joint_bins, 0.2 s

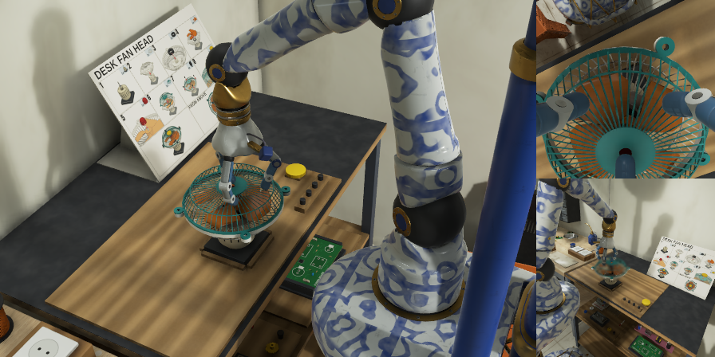R joints 36 12 35 117 -5 58 -34, 416 -22 188, -7 5 -100, 82 57 -4, 65, tips 0 -40 143, 35 21 143, -35 20 143. Torso joints 556. Base. Camera -107 801 960, 39 -69 -61, -88 -47 -4

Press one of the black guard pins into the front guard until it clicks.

129 123 128 124 131 136 125 117 128 128 128 128 128 128 128 128 128 128 128 128 128
